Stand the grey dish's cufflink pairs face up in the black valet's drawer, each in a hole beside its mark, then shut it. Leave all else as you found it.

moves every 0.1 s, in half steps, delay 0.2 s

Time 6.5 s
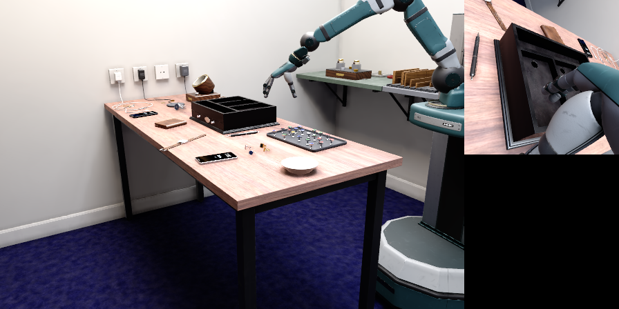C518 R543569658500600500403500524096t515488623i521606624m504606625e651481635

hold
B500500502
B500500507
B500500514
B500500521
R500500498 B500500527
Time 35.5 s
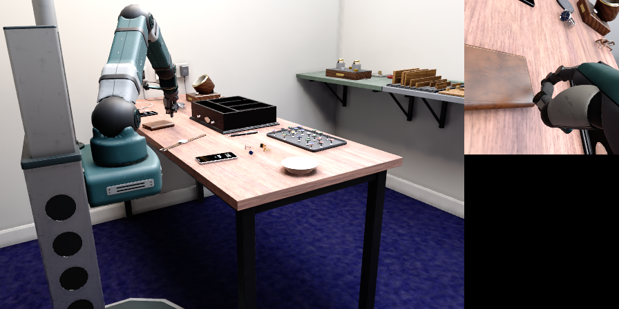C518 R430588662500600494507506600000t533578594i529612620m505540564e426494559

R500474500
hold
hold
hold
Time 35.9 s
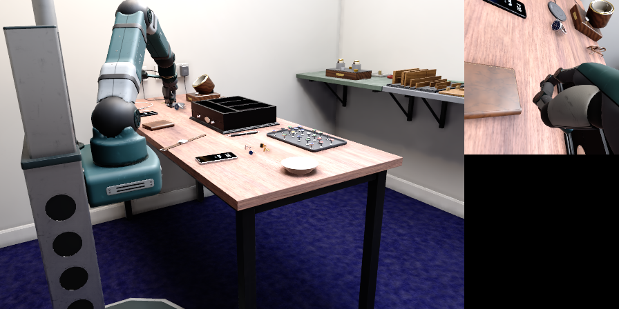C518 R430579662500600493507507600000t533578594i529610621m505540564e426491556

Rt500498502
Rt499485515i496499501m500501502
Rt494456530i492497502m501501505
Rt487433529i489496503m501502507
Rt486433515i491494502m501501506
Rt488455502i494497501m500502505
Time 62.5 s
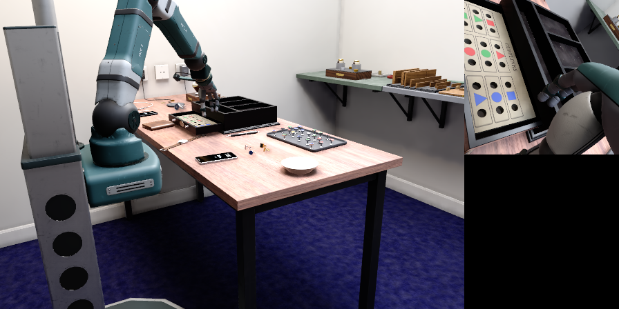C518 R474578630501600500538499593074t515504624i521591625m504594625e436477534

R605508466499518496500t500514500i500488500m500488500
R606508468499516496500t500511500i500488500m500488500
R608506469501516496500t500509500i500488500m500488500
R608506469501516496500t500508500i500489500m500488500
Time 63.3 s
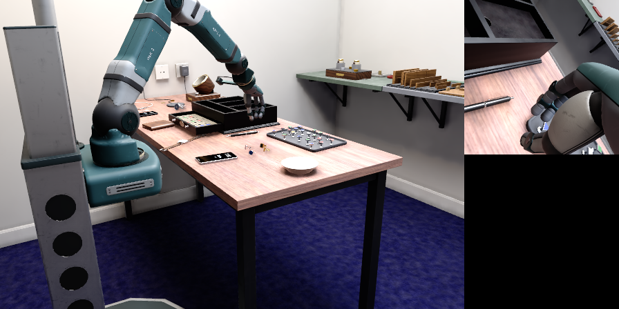C518 R518581617504600499560498580026t515526624i521566626m504568625e452482534

R606506470499514496500t500504499i500497499m500499500
R604506470499514496500t501511497i500493498m500496499
R604508470499512496500t500498501i500502500m500500501
R604508470499512496500t499495502i500505502m500500501
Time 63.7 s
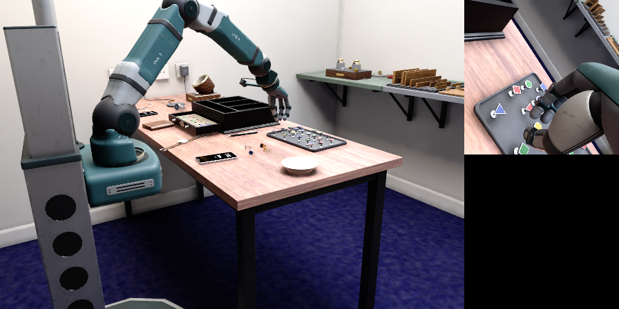C518 R540582611506600498568497573014t516533623i521560624m504565625e462488535

R606508470499512496500i500507502
R605508472499510496500i500504501
R599512473499510496500
R589516475501508496500t500499500
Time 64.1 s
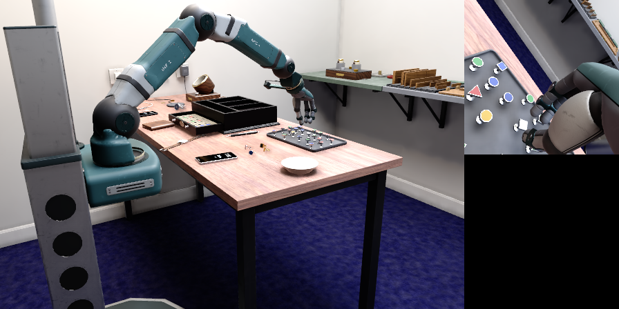C518 R562584605508600497574497567019t515530624i521564625m504565626e473496536

R559526482502506498500
R527532490
R507522496500500498500
hold
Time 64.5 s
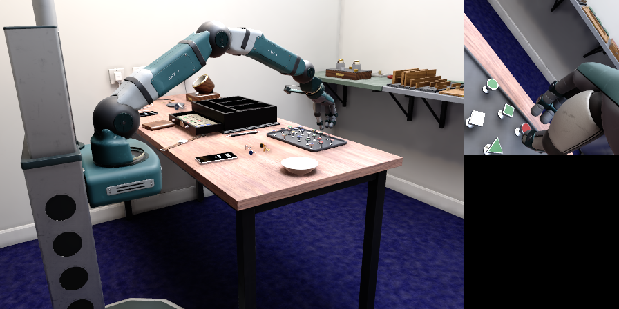C518 R578589601509600496578496563021t515529624i521565625m504565626e482508536

hold
R500500500
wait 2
R504510501
R509522502
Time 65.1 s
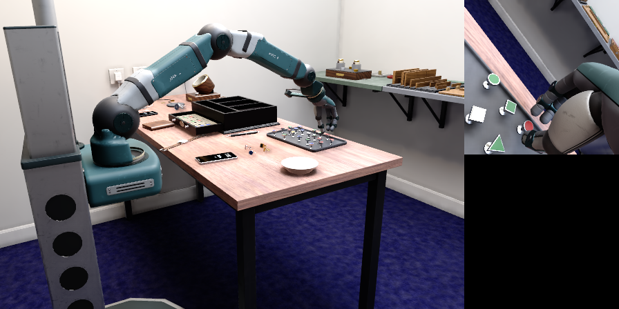C518 R578591601509599496577495563021t515529624i521565625m504565626e484509537

R509526502
R502520502
R500510500
hold
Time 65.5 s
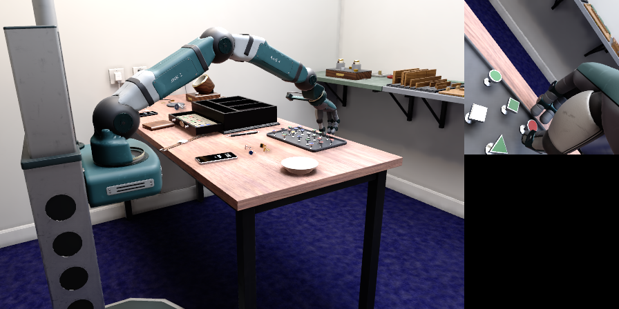C518 R580594601509599496577495563021t515529624i521565625m504565626e485512537

hold
Rt500505500i500495500m500494500
hold
Ri500495500m500494500
Rt500504500i500494500m500494500
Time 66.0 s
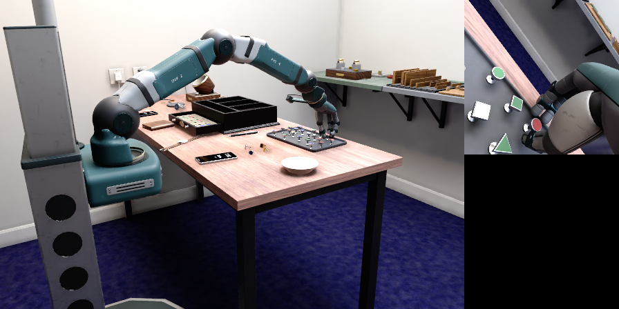C518 R580596601509599496577495563019t515530624i521564626m504564626e485513538

Rt500499500i500499500m500494500
Rt501502499i500498499m500499499
Rt501503499
Rt500504499
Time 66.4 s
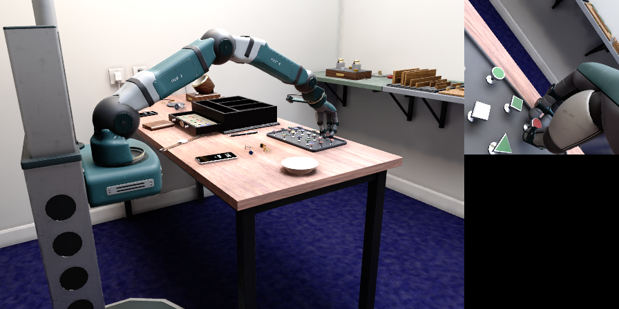C518 R580596601510599496577495563011t515532625i521559626m504557626e485513538

hold
hold
R500472500t500505498i500497499
R494444501t500506498m500499499
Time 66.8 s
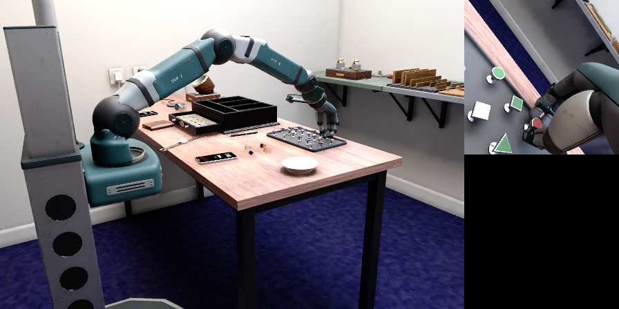C518 R580596601509599496577495563011t515533624i521559625m504558625e485513538

R472432504500498500500m500498499
R445442509500494502500
R420464517498490502500t501505499i499496499
R400488521498488502500
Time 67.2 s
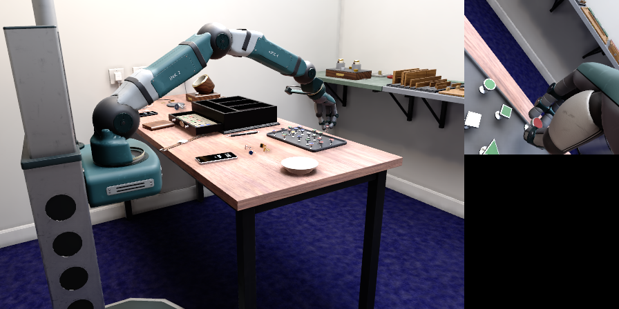C518 R577586602510599496577495564010t515534624i522559625m504558625e482507536

R392500520498488502500t501506499
R390500521498486502500
R390498523498486502500
R393500524498486502500
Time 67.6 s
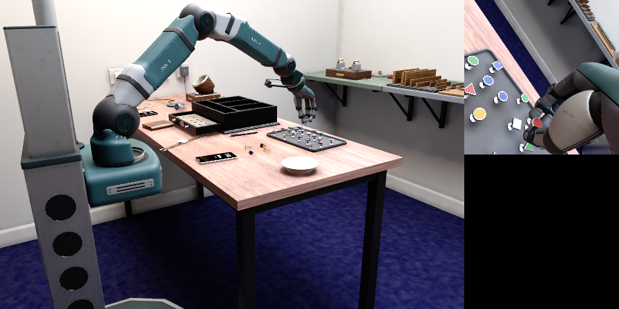C518 R558582605509600496572496570010t515534624i521559625m504558625e471494535

R393500524498484502500
R390500523498484502500
R390500523498482502500
R388500523498482502500
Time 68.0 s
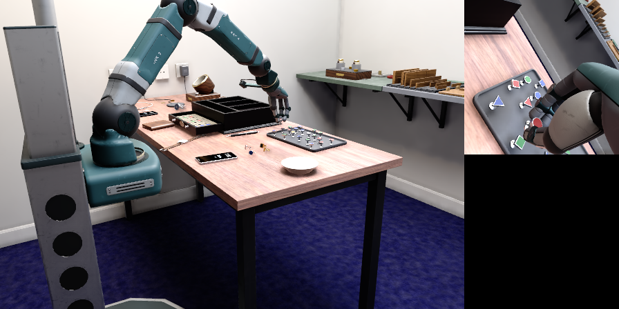C518 R535582610509600496563497577010t515534624i521559625m504558625e460486534

R391500525498482502500
R390500523498482502500
R388500523498480502500
R389500525498480502500
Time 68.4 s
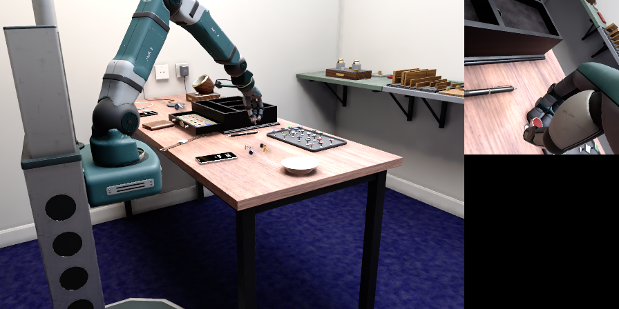C518 R512582614508600497553499585010t515534624i521559625m504558625e450480533

R390500529498478502500
R393500535498478502500
R397498546498478502500
R402500559498478502500
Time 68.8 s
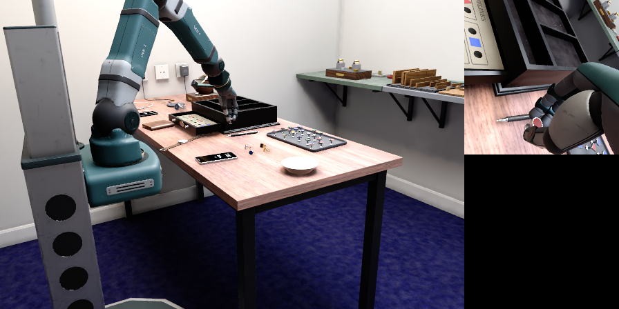C518 R489582619508600497539500592010t515534624i521559625m504558625e441477532

R413500573498480502500
R421500584498480502500
R427500589498482500500
R428500588498484500500
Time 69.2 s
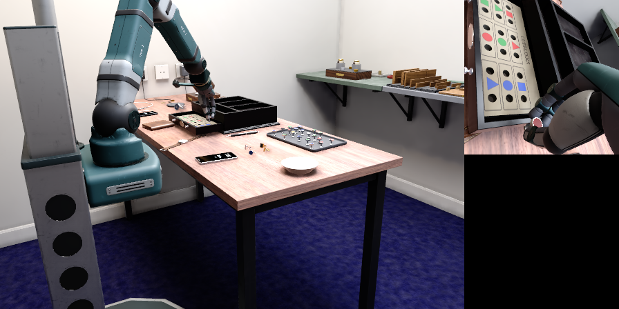C518 R469582631508600496524502597010t515534624i521559625m504558625e436478537

R431500590500484500500
R433500590500486500500
R436504585500486500500
R442512575500488500500
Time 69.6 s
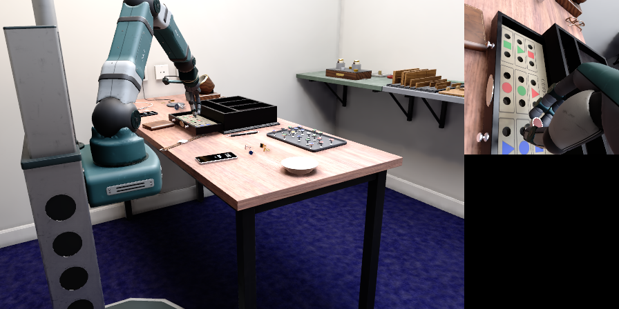C518 R454582650508600496511504599010t515534624i521559625m504558625e433485548

R463524547
R483532518
R495522503
R498510500
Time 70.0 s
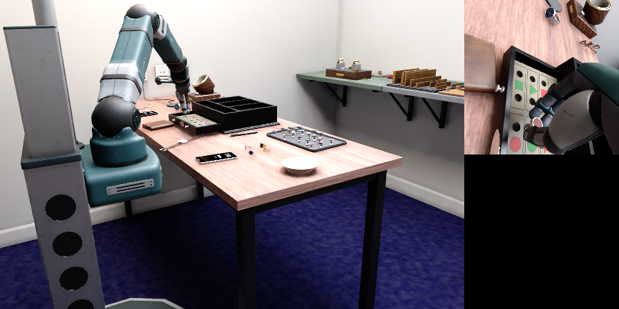C518 R443585666508600495503505600010t515534624i521559625m504558625e431495559

hold
R500500498500500500500
hold
hold
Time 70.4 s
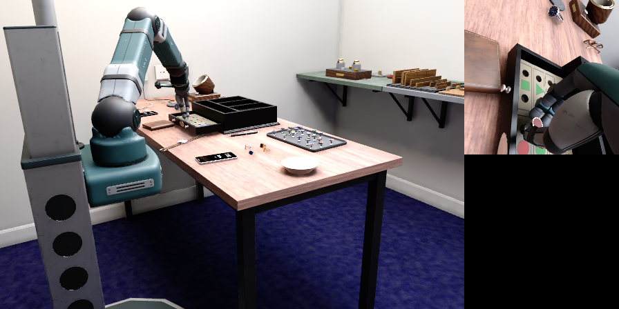C518 R443588666508600496503504600010t515534624i521559625m504558625e431496560

hold
R500504498
R498508498t500506498i500495498m500499500
R498510498
R500508500
R500504500t500504499i500497499
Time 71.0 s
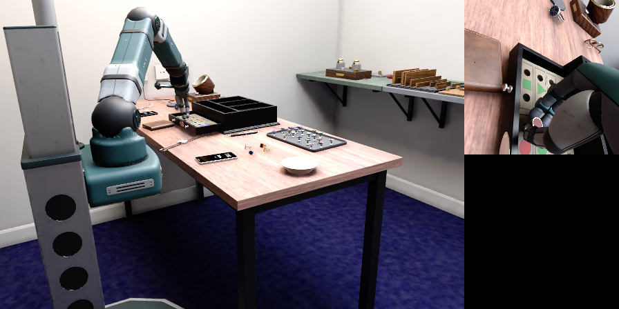C518 R442589666508600496503504600010t515534624i521559625m504558625e430496560

hold
hold
hold
R500502500
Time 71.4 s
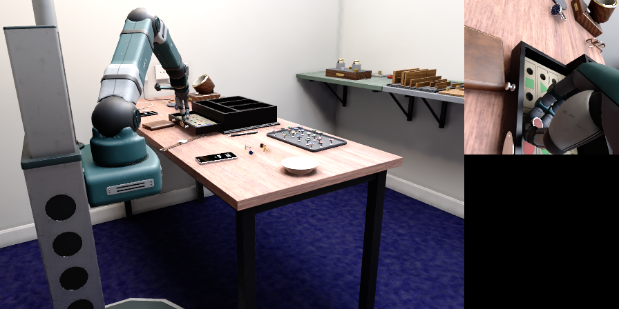C518 R442590666508600496503504600010t514534624i521559625m504558625e430496561

Rt500503500i500498500
Rt500501500i500499500m500499500
Rt500499500i500501500m500501500
Rt500497500i500503500m500503500
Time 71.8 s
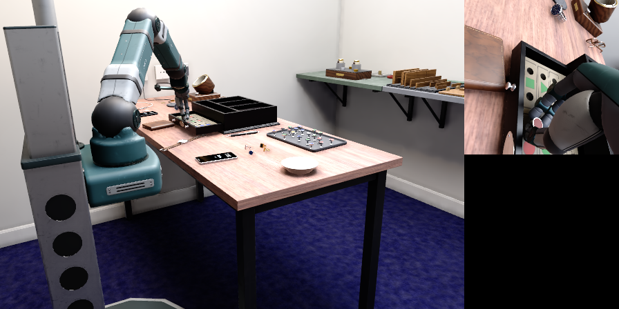C518 R442590666508600496503504600010t514533624i522559625m504558625e430497561

Rm500503500
hold
Rt501500500i500501500m500503500
hold
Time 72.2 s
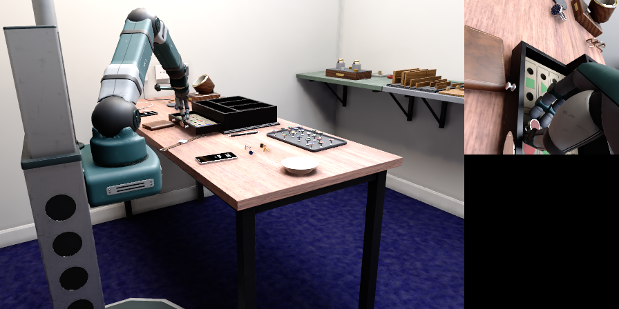C518 R442590666508600496503504600015t514531625i522561625m504561626e430497561

R502496500t501497500i500504500m500505500
R505478495
R511460485500502500500
R530468457502506500500
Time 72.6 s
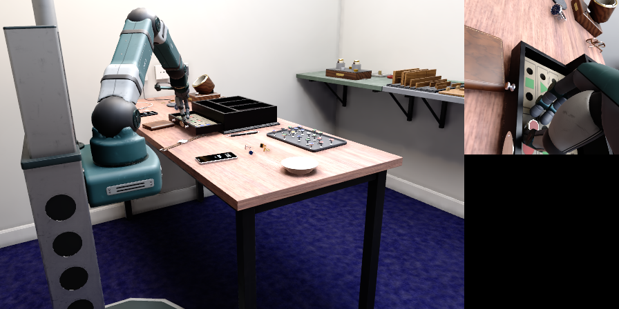C518 R443590666508600496503504600020t515529625i522564625m504565626e430497561

R553488430502510500500i499501500
R564498415500512500500
R566500413500514498500
R566500413500514498500
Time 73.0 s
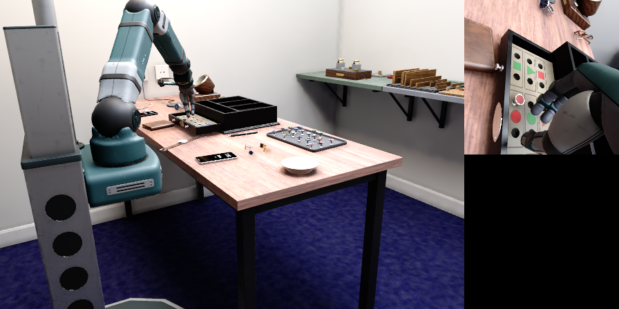C518 R450584655508600497508503600024t515528624i521566626m504567626e432489553

R568500412500514498500
R570500414500516498500
R573500417502518498500
R580500424502518498500
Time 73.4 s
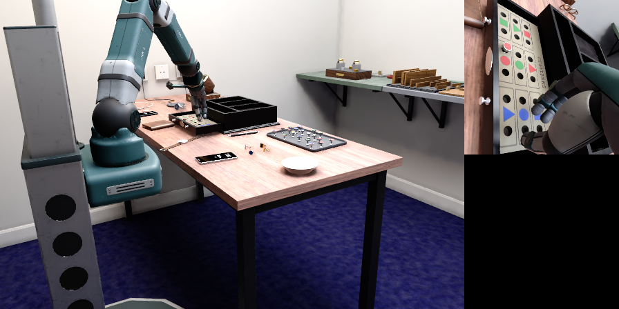C518 R464585636509600496519502598024t515528624i521566626m504567626e435481542

R588502433500520498500
R595502444500522500500
R600500453500522498500
R606500458500520498500
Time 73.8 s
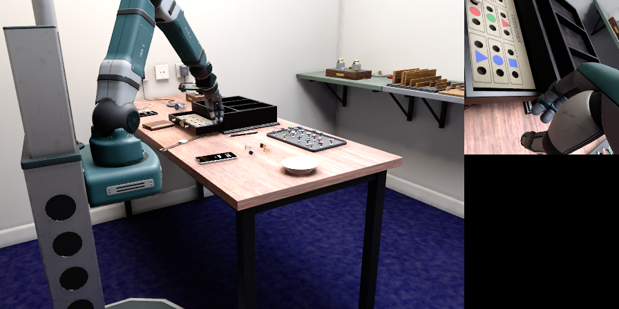C518 R481585621509600496533501594024t515528624i521566626m504567626e439477533

R606500460500520498500
R606500460500520498500
R606500460502520498500
R606500462502520498500
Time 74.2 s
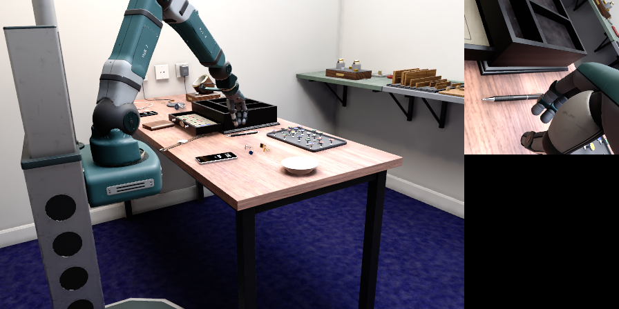C518 R502585612509599495547500588024t515528624i521566626m504567626e445478531

R606500462500518498500
R606500460499516496500
R604500460501516496500
R604500460502518498500
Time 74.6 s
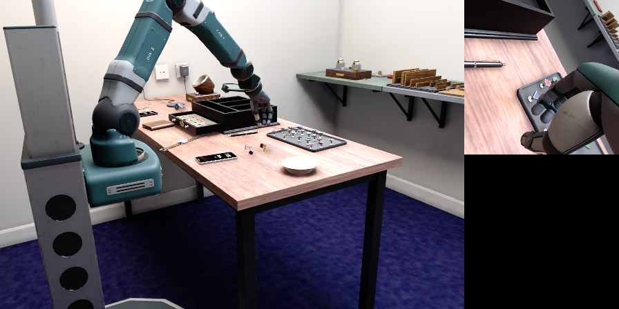C518 R524585604509599494559499581024t515528624i521566626m504567626e454481531

R604500462502516498500
R604500462500516498500
R604500460500514498500
R604502460501514496500
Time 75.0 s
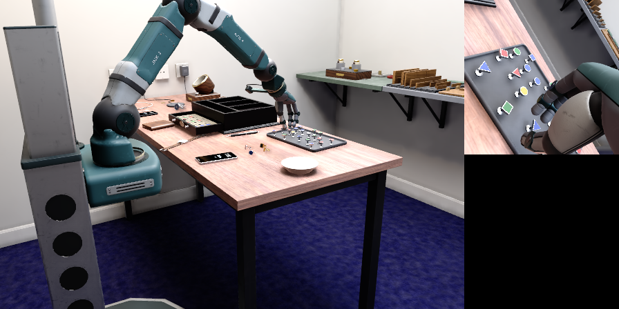C518 R546585597510599493569498573024t515528624i521566626m504567626e463486530

R602502460501514496500t500502500i500499500m501499500
R599504463502512498500t500501500i500498500m501498500
R589510467500510498500
R558522476500506498500
